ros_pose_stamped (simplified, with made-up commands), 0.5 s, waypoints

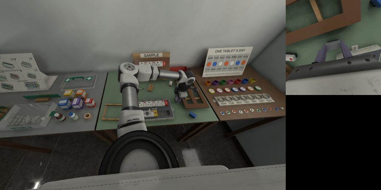R 654 -307 36, 0 1 -100, -100 9 0, 44. Base. Head -4 53. Camera 245 -6 649, 61 -5 -79, -8 -100 0
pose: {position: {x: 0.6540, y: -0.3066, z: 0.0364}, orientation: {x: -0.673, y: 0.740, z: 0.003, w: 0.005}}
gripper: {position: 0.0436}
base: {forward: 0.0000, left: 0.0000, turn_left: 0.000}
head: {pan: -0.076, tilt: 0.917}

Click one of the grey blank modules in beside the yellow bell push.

pose: {position: {x: 0.6319, y: -0.2728, z: 0.0915}, orientation: {x: -0.680, y: 0.733, z: 0.005, w: 0.002}}
gripper: {position: 0.0339}
head: {pan: -0.079, tilt: 0.917}
